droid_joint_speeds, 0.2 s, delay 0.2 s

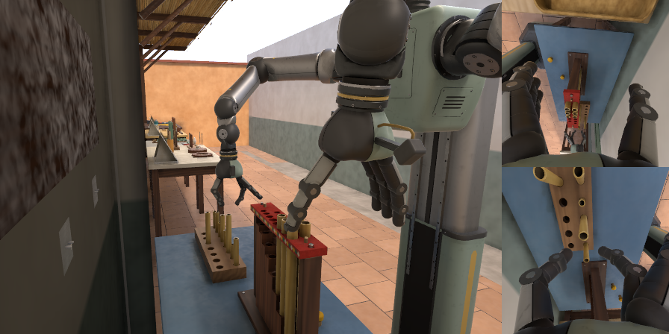R joints 95 55 -124 106 -60 -4 -41, 462 -327 231, -1 1 -100, -100 0 1, 37, tips 0 -28 145, 23 103 129, 0 27 147, -23 103 129. L joints 127 64 -131 109 -72 20 -47, 475 354 416, -1 -17 -99, 100 -1 -1, 126, tips 0 76 145, 23 -74 147, 0 -74 147, -23 -74 147. Torso joints 885. Base. Camera 728 721 567, -30 -93 -20, -95 31 0

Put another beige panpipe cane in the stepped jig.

[-0.04, -0.01, -0.01, -0.04, 0.04, -0.01, -0.02, 0.71, 0.000, 0.000, 0.000, 0.000, 0.000, 0.000, 0.000, 0.000, 0.000, 0.000, 0.000, 0.000, 0.00, 0.00, 0.00, 0.01, 0.00, 0.00, 0.01, 0.00, 0.000, 0.000, 0.000, 0.000, 0.000, 0.000, 0.000, 0.000, 0.000, 0.000, 0.000, 0.000, 0.000, 0.000, 0.000, 0.00]
